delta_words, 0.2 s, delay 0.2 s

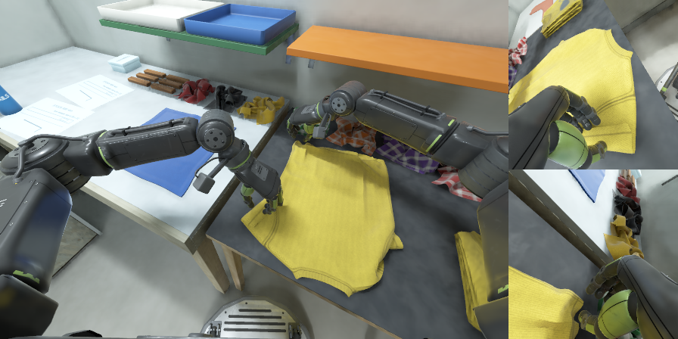R 157 430 526, 15 96 23, -81 -1 58, 25, tips 16 28 124, 21 67 125, 4 69 125, -13 69 122, -27 71 109. L 11 428 252, -8 100 2, -96 -8 28, 23, tips 15 -29 124, 21 -67 125, 4 -67 125, -13 -67 122, -28 -70 110. Base. Camera 473, 0 75 66, 100 0 0

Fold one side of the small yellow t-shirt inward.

R left 8 down 8 near 4 tipnear 1 ccw 6 tipleft 2 close 3t500499501i500500500m500498500r500500500l500500500 L left 1 down 8 near 12 tipnear 1 cw 12 tipright 3 close 3t500502501i500501501m500502500r500500500l500500500 B500500500
